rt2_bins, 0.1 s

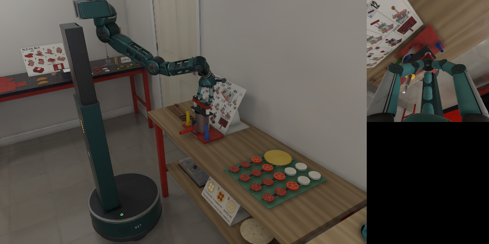R 478 -421 240, 0 0 -100, -93 -37 0, 22, tips 0 -19 152, 16 9 152, -17 10 153. Base. Camera -345 -1714 906, 40 79 -46, 88 -48 -5

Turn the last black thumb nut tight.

0 128 128 125 128 128 135 218 128 128 128 128 128 128 128 128 128 128 128 128
